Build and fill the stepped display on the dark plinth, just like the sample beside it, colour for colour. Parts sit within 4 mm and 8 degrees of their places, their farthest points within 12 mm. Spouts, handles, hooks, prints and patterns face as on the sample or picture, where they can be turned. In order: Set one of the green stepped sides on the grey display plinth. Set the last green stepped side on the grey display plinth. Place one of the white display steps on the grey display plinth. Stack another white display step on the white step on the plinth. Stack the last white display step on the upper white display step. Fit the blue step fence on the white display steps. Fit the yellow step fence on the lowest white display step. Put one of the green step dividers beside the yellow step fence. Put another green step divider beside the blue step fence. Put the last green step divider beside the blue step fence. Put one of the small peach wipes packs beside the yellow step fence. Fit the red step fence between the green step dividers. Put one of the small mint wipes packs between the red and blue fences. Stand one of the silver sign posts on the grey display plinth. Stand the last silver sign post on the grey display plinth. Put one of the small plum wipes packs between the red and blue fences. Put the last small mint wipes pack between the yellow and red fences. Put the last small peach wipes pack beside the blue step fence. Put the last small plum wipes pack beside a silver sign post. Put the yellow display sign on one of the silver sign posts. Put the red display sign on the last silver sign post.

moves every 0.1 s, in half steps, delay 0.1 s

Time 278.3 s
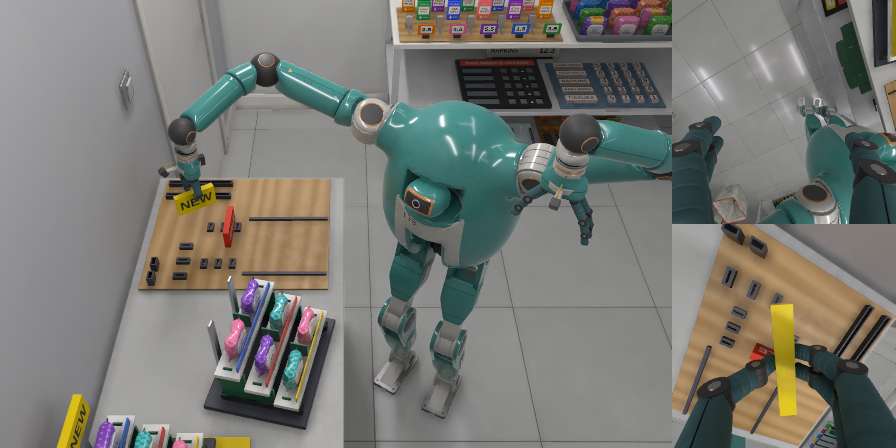C547 R397836595496600505448494585012t500486644i512514646m488514646e448767647 L609756491499600499414500551126t500575645i512426647m488426647e670734515

R541454392500470498500e480502439
R541454392500470500500
R541454390500470500500
R539456391500470498500
R540454393500470498500
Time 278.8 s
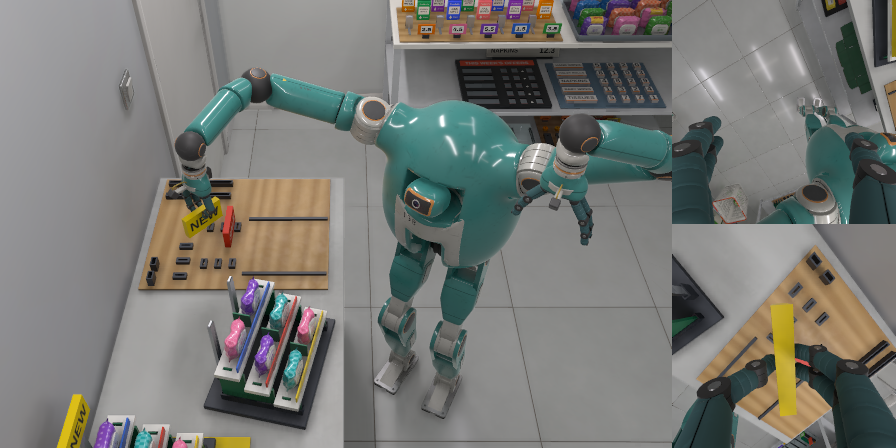C547 R408824564495600504426494567012t500486644i512514646m488514646e443768629 L609756491499600499414500551126t500575645i512426647m488426647e670734515

R541454392500470500500
R541454392498470500500
R541456390498470500500
R540462393500470500500e524484396
R540472397500470500500e533484398
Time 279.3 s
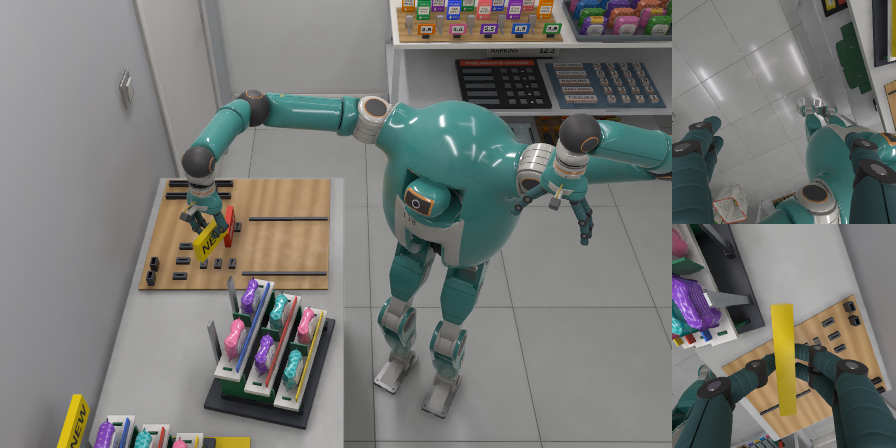C547 R419811534495600502410495543012t500486644i512514646m488514646e443768602 L609756491499600499414500551126t500575645i512426647m488426647e670734515

R534490413500476500500
R524506435498482500500
R513518464500490500500
R505516485500496500500
R499510496498498500500
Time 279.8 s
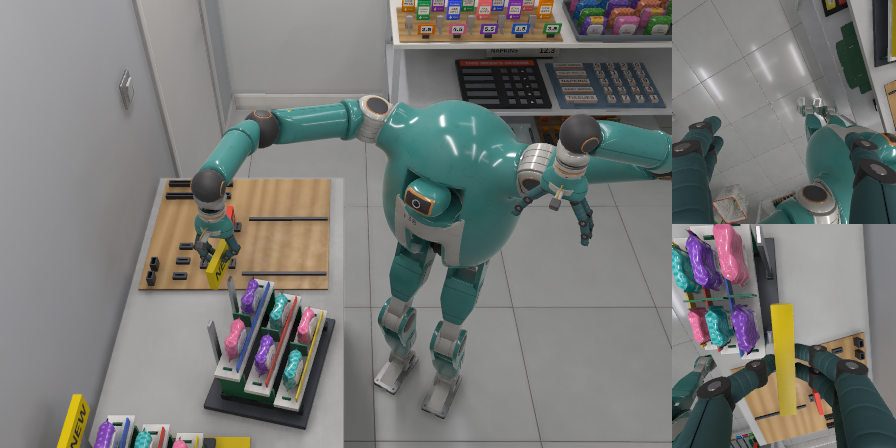C547 R427809513495600502403495523012t500486644i512514646m488514646e450767582 L609756491499600499414500551126t500575645i512426647m488426647e670734515

hold
hold
hold
R506500499
R512500497500500502500
